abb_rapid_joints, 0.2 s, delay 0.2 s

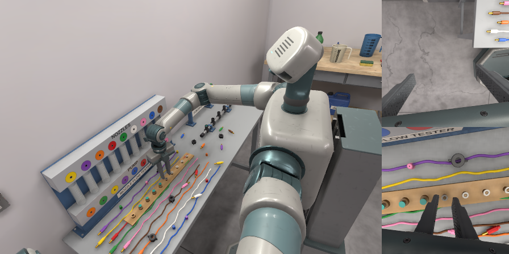R joints 79 19 -94 97 -101 84 -76, 575 -22 50, -1 0 -100, -42 -91 1, 28. L joints 18 108 -22 111 105 -81 14, 397 603 260, 0 0 -100, 0 -100 0, 128. Torso joints 773. Base. Camera 75 613 876, 38 -73 -57, -91 -40 -9
T_ROB_R: MoveAbsJ [78.7,18.6,-94.2,96.6,-101.4,83.7,-76.4], vmax, fine, tool0;
T_ROB_R: g_MoveTo 27.8;
T_ROB_L: MoveAbsJ [18.1,108.1,-21.6,111.4,105.1,-81.3,14.1], vmax, fine, tool0;
T_ROB_L: g_MoveTo 128.0;
Set_torso [773.4];
Set_base [0.0,0.0,0.0];

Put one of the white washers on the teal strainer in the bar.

T_ROB_R: MoveAbsJ [78.2,18.4,-94.5,96.3,-102.1,83.1,-76.4], vmax, fine, tool0;
T_ROB_L: MoveAbsJ [18.1,108.1,-21.7,111.3,105.1,-81.3,14.1], vmax, fine, tool0;
Set_base [-0.1,-0.1,0.0];
